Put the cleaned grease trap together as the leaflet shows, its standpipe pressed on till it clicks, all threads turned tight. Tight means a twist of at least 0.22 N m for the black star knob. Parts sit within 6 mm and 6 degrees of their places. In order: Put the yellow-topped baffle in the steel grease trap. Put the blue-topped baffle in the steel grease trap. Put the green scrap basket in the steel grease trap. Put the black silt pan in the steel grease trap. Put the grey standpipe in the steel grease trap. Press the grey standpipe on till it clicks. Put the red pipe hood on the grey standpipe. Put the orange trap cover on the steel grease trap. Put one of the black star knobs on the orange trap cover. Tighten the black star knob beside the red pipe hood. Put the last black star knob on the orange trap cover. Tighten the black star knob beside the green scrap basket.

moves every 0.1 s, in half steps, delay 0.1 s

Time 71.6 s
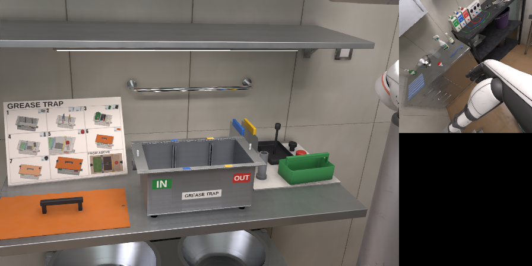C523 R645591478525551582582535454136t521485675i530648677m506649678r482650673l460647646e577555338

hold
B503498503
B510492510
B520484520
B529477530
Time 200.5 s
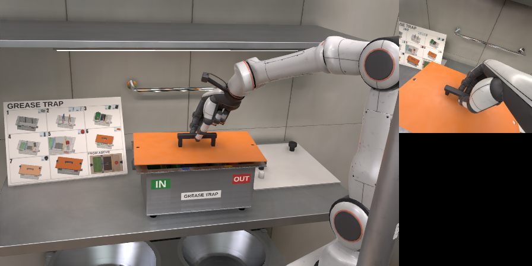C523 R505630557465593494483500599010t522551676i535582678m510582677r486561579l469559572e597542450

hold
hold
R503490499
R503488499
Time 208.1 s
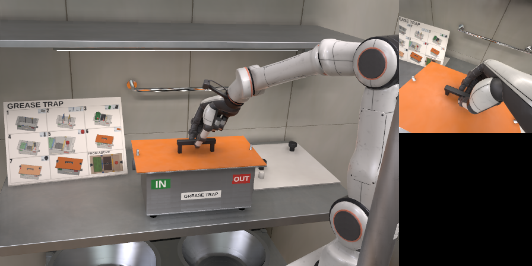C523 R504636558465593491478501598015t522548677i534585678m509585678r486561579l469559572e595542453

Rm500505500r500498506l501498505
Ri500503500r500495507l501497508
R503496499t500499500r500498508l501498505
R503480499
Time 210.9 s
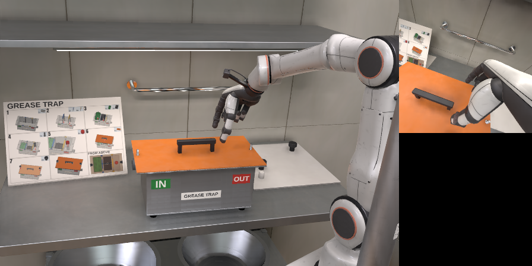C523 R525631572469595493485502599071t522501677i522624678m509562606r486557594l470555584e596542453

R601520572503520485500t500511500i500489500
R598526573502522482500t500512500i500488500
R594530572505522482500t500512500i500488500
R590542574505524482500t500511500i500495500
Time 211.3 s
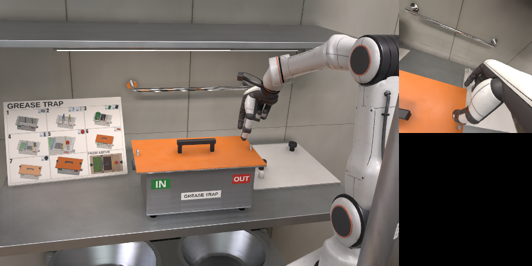C523 R547636588479598498499502600052t522513677i522610678m509562606r486557594l470555584e595543460

R580556575505524482500t500511500i500495500
R566568578502524482500t500510500
R555574580501524481500t500501500m500500499
R544578578499522483500t500509499i501488498m500500497r500501497l500501498
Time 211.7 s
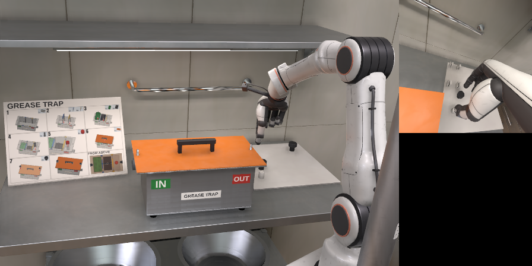C523 R564649604490600501517501599036t522526677i522603678m509562606r486557594l470555584e592546474

R532574564500518486500t500503500i499500500m499500500r500501500l500500501
R520564542499512490500t500508499i500494499m500500499r500500499l500500499
R511552524500506493500t499500500i499506501m500500502r500500502l500500501
R503530509
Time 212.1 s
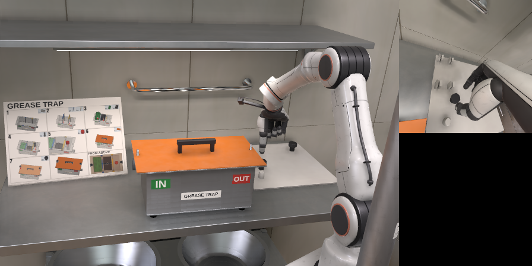C523 R571666616499600498528502596027t522532676i522598677m509562604r486557593l470556584e588556493

Rr500500501
R498496499
hold
hold
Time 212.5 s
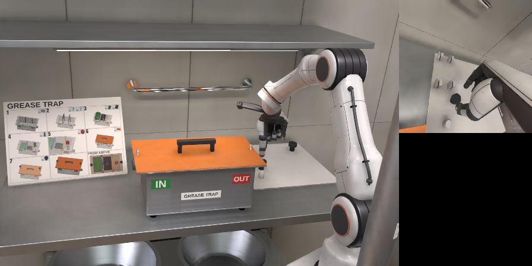C523 R571667617500600499528501596031t521530676i521603678m509562606r486557594l469556584e588556494

hold
hold
R498498499
hold
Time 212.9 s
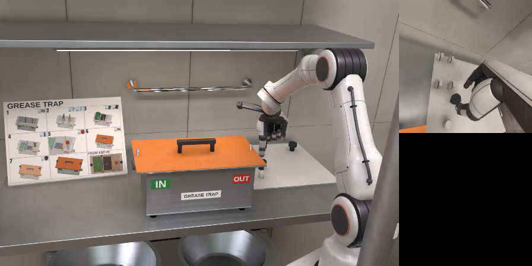C523 R571668617500600499528501596031t521530676i521603678m509562606r486557594l469556584e588556494

hold
hold
R501516496
R501536496
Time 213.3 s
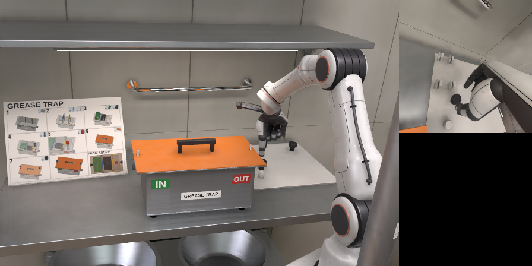C523 R571668617500600499528501596031t521530676i521603678m509562606r486557594l469556584e588556494

R502544497502502501500
R502536497t500503500i500497500
R502528497t500502500i500498500
R501524498500500500500t501506499i501494499m500500498r500500498l501500499
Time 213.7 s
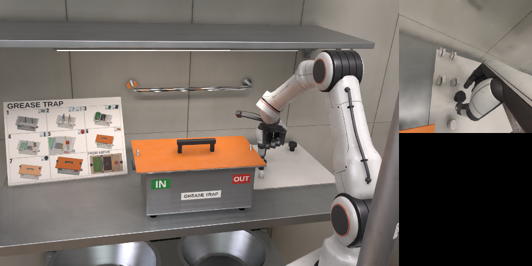C523 R571676617500600500529500596029t521531676i522602678m509562606r486557594l469556584e587558497

R501520498t500503500i500497500m499500500r500499500l501500500
R501514498i500497500m500500499r500500499
R501506498t500498501i499501501m500500501r500500501
R501502498t500502501i499496500
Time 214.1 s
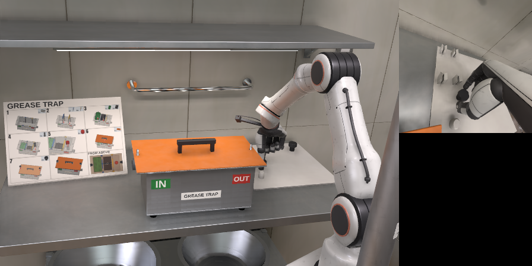C523 R571681617500600499529501596024t521535676i522598678m509562605r486557593l470556584e587560499

Rt500504500i499495500
Rt500505500i500494500
R499498497t500505500i500494500
Rt499500500i500498500
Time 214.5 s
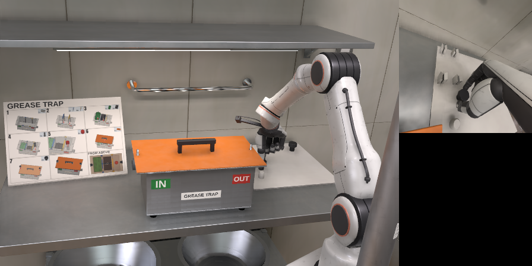C523 R571681617500600499529501596020t522537677i521595679m509562605r486557594l470556584e587560499

Rt500504499i500494498m500500499r500500499
Rt501509497i502490497m500500495r500500496l500500496
Rt502513497i502488497l501500496
Rm500500495r500500496
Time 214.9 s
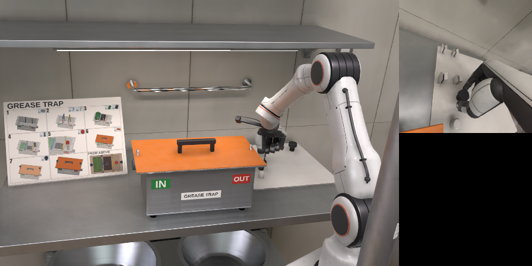C523 R571681617500600499529501596018t521538676i522592678m509562602r486557591l470556582e587560499

Rt501513497m500500496r500500496l501501496
Ri501488497m500500496r500500496
R501496498m500500496r500501496l500501497
R501482498m500500496r499501496l500501497
